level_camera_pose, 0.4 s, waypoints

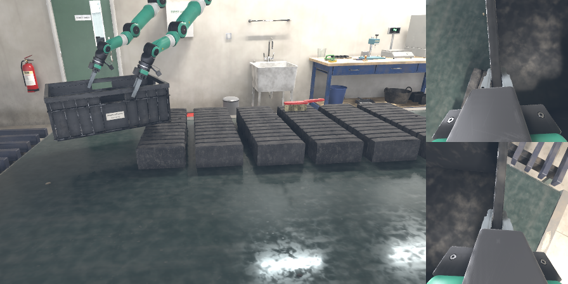R -746 342 1801, -43 88 -22, -45 0 89, 18. L -418 342 1538, -43 88 -21, -45 0 89, 18. Base. Camera 702, -1 37 93, 100 2 0
R313585700457588478455500589018 L395585635457588479455500589018 B500500500

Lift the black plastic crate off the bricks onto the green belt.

R313585700457588478456500590000 L395585634457588478455500590000 B524489387
